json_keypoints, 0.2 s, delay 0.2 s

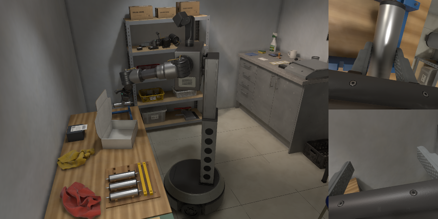R 517 -446 534, 100 5 -7, 4 -100 -3, 110. L 621 -5 120, 42 -11 -90, 41 -86 29, 37. Base. Camera -136 1705 964, 20 -87 -45, -98 -20 -4
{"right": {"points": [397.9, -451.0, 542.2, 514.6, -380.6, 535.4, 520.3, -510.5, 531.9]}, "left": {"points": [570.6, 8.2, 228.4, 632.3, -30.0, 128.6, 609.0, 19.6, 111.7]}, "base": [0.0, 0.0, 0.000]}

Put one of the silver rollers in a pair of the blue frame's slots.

{"right": {"points": [397.3, -451.0, 542.4, 513.9, -380.5, 535.7, 519.8, -510.3, 532.3]}, "left": {"points": [616.0, -20.8, 223.3, 670.9, -43.1, 118.4, 662.8, -25.7, 112.4]}}
